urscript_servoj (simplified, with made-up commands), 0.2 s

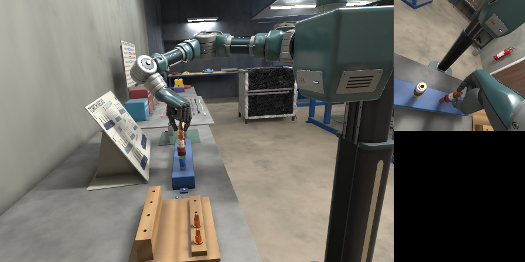R joints 97 35 -109 84 -49 93 60, 476 -119 961, 0 1 -100, -96 29 0, 8, tips 16 31 124, 15 65 125, 7 44 65, -10 42 59, -22 40 53. Torso joints 702. Base. Camera 471 667 1180, -6 -96 -29, -100 8 -5
servoj([1.6995, 0.6189, -1.9041, 1.4600, -0.8610, 1.6302, 1.0462])
rq_move(233)
set_thumb([0.016, 0.031, 0.124])
set_index([0.015, 0.065, 0.125])
set_middle([0.007, 0.044, 0.065])
set_ring([-0.010, 0.042, 0.059])
set_little([-0.022, 0.040, 0.053])
set_torso([0.702])
set_base([0.000, 0.000, 0.0000])

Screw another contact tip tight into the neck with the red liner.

servoj([1.7192, 0.5068, -1.9270, 1.4588, -0.9992, 1.7998, 0.7014])
set_thumb([0.015, 0.030, 0.124])
set_index([0.015, 0.064, 0.125])
set_middle([0.007, 0.044, 0.070])
set_ring([-0.010, 0.041, 0.064])
set_little([-0.022, 0.040, 0.056])
set_torso([0.701])
set_base([0.000, 0.000, 0.0002])
